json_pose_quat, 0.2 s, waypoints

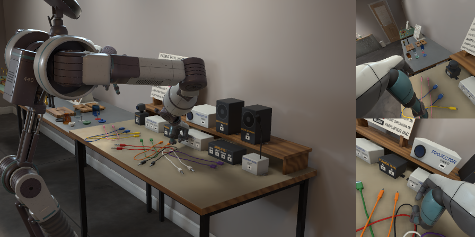R 742 100 828, -3 21 -98, 99 15 1, 8, tips 24 38 134, 26 78 136, 9 54 93. L 572 509 1077, 25 0 -97, -1 -100 0, 83, tips 21 14 152, 22 -125 154, 8 -55 93. Base. Camera -589 -1731 1571, 57 78 -26, 81 -59 0
{"right": {"position": [0.742, 0.100, 0.828], "rotation": [0.077, -0.649, -0.754, -0.070], "gripper": 0.008, "thumb": [0.024, 0.038, 0.134], "index": [0.026, 0.078, 0.136], "middle": [0.009, 0.054, 0.093]}, "left": {"position": [0.572, 0.509, 1.077], "rotation": [0.000, 0.992, -0.003, 0.125], "gripper": 0.083, "thumb": [0.021, 0.014, 0.152], "index": [0.022, -0.125, 0.154], "middle": [0.008, -0.055, 0.093]}, "base": [0.000, 0.000, 0.000]}

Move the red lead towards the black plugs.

{"right": {"position": [0.745, 0.114, 0.818], "rotation": [0.078, -0.631, -0.769, -0.066], "index": [0.026, 0.079, 0.136], "middle": [0.008, 0.054, 0.093]}, "left": {"position": [0.573, 0.509, 1.076], "index": [0.022, -0.130, 0.153]}}
